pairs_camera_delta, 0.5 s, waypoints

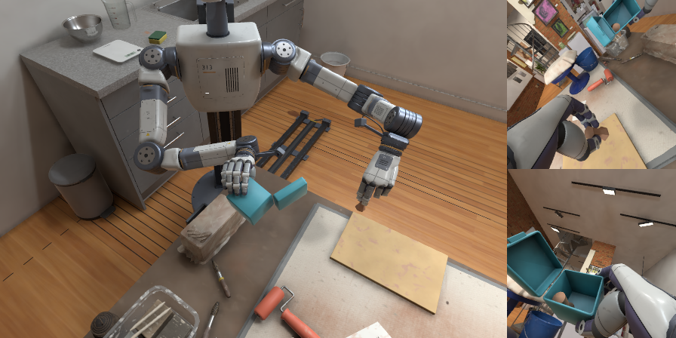R -24 67 767, -4 90 -43, -13 -44 -89, 60, tips 15 7 124, 22 81 125, 4 81 125, -13 81 121, -27 79 109. L 315 77 851, -3 77 64, 55 -52 66, 12, tips 15 -33 124, 23 -58 124, 6 -61 125, -10 -43 56, -22 -42 51. Base. Camera 852, 0 -69 -73

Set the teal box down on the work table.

R: position x=+0 y=+0 z=+0 rotation rx=+0.0 ry=+0.0 rz=-0.1 grip=-15 thumb thumb_x=+2 thumb_y=+46 thumb_z=-11 index index_x=-1 index_y=-25 index_z=-5 middle middle_x=+0 middle_y=-15 middle_z=-3 ring ring_x=+1 ring_y=-8 ring_z=-1 little little_x=+0 little_y=+0 little_z=+0 | L: position x=+51 y=+70 z=+50 rotation rx=+11.4 ry=+1.9 rz=-8.0 grip=-12 thumb thumb_x=-1 thumb_y=-7 thumb_z=-2 index index_x=+0 index_y=+1 index_z=+0 middle middle_x=+0 middle_y=+6 middle_z=-3 ring ring_x=+0 ring_y=+0 ring_z=+0 little little_x=+0 little_y=+0 little_z=+0 | base forward=+0 left=+0 turn_left=+0.0
